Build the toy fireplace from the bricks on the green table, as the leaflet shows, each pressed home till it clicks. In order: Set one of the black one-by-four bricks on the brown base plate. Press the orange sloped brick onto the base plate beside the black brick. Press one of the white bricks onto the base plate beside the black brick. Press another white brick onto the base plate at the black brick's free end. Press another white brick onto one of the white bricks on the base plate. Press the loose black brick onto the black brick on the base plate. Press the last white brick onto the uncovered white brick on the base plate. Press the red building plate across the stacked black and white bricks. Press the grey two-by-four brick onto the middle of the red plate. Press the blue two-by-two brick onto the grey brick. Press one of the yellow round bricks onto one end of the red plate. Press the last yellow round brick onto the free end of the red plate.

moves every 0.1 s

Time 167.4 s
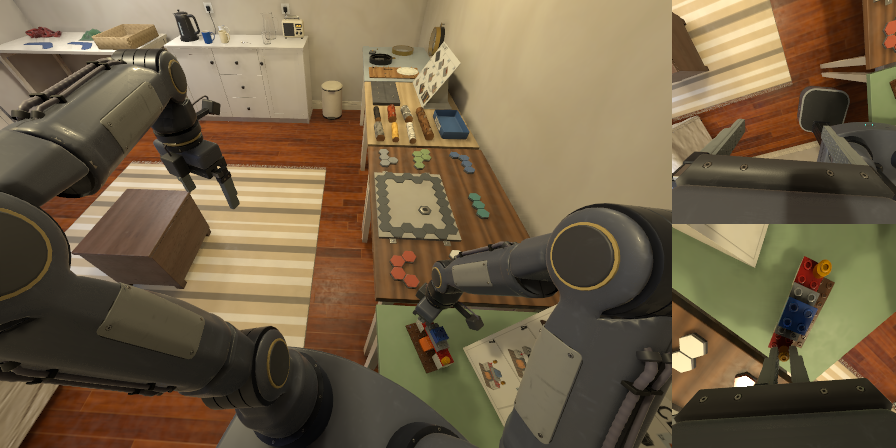C550 R560677315500600500427500431014e564548280 L433595348500600500591500458110e438536270

R501501498
R501497498
R501496498
hold
R500499498
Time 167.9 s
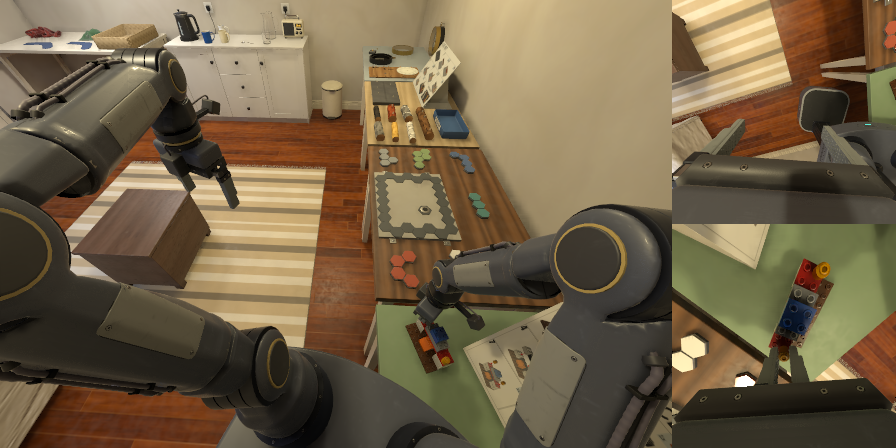C550 R560676315500600500427500431014e564548279 L433595348500600500591500458110e437536269

R500501499
R500504499
R500505499
R500505499
R500504499
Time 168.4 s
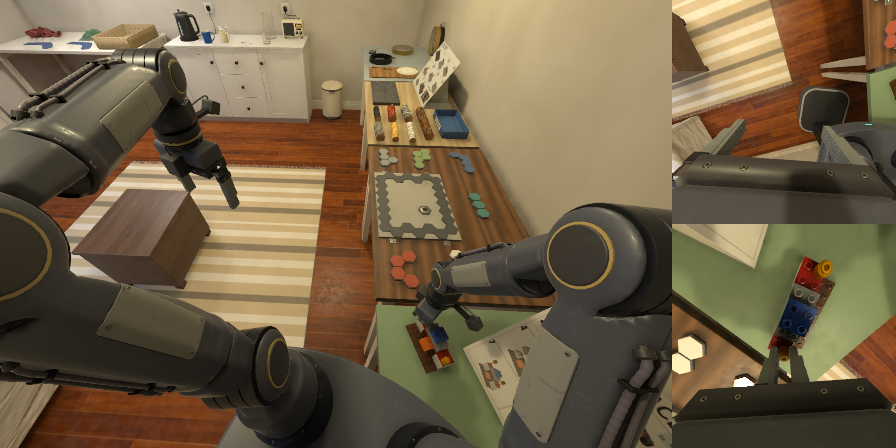C550 R560677315500600500427500431014e563549280 L433595348500600500591500458110e437536269

hold
hold
R500501499
R500500499500500501513
hold
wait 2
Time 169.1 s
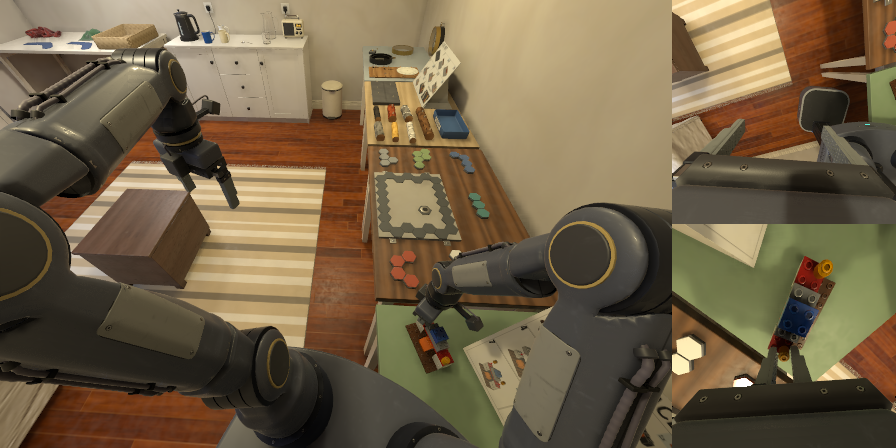C550 R560678315500600500427500431025e564549280 L433595348500600500591500458110e437536269

hold
hold
hold
hold
R500489499
R500476498500500500540e504487481
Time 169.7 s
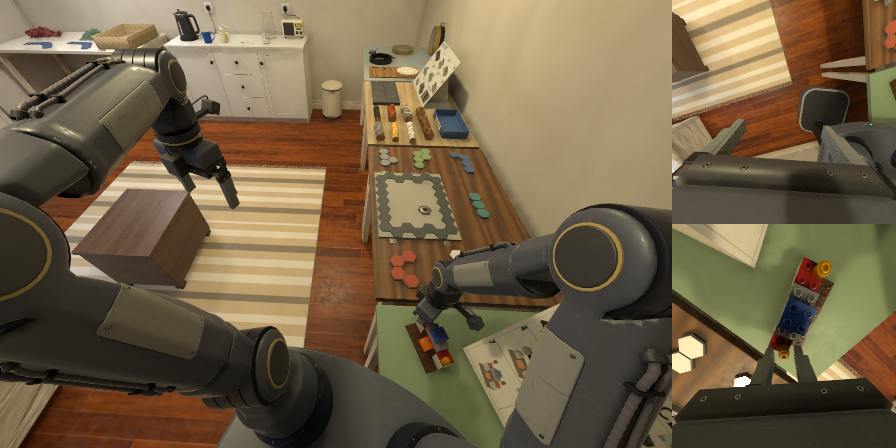C550 R560675315500600500427500431027e564548279 L433595348500600500591500458110e437536269

R500461498500500500540e506481468
R500453498500500500540e506479461
R500446497500500500540e506479456
R498445493500500500540e506481455
R494452486500500500540e506485456
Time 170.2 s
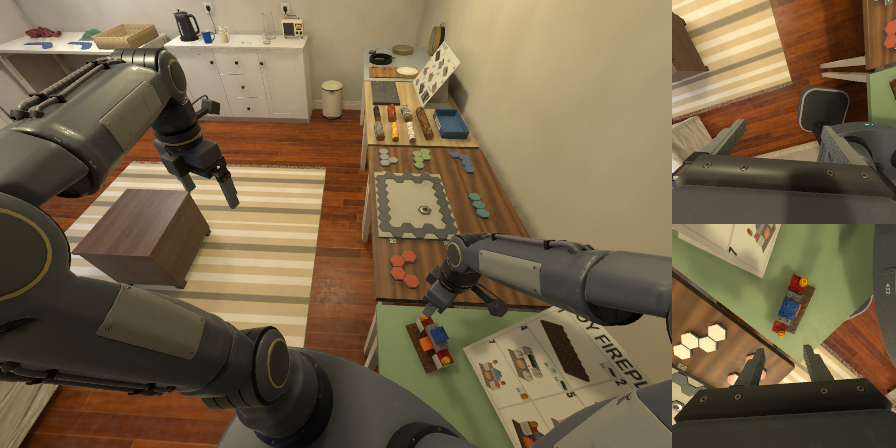C550 R559650313499600500427500431061e567538259 L433595348500600500591500458110e437536269

R491460478500500500540
R489476474499500500540
R490491476499500500540
R494500486500500499540
R498500494500500500527
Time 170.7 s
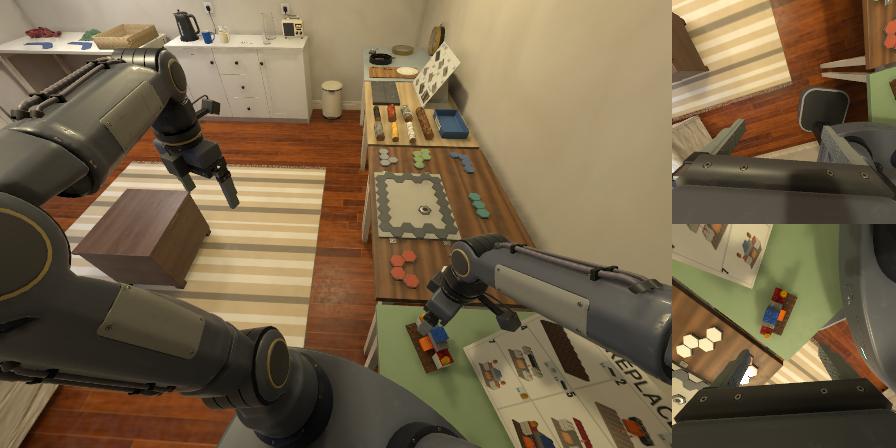C550 R555642304500600500427501431104e570534245 L433595348500600500591500458110e437536270

hold
hold
hold
R500500499
hold
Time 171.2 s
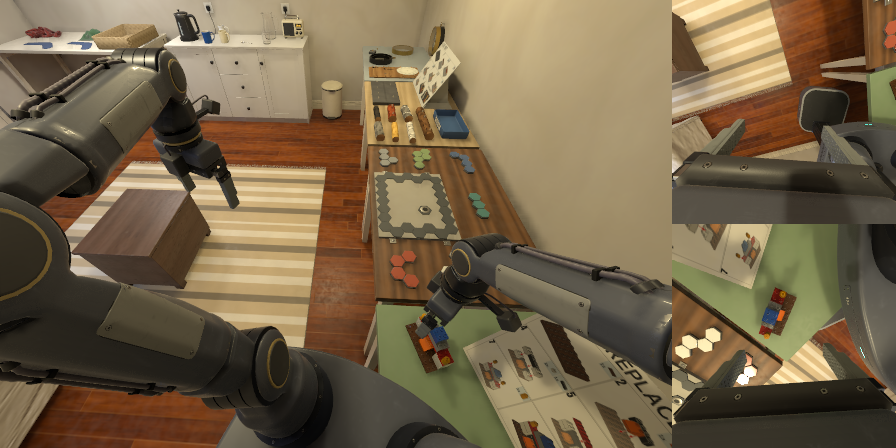C550 R555642303500600500427500431110e570534244 L433595348500600500591500458110e437536270

hold
hold
hold
hold
hold
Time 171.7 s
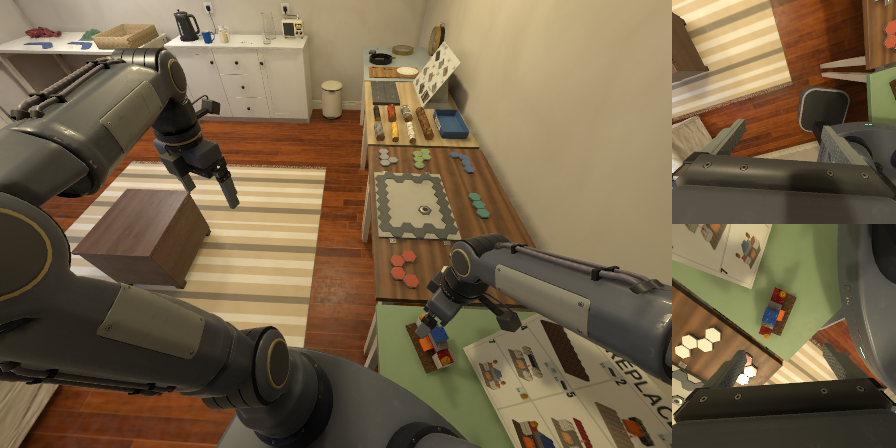C550 R555642303500600500427500431110e570534244 L433595348500600500591500458110e437536270

done
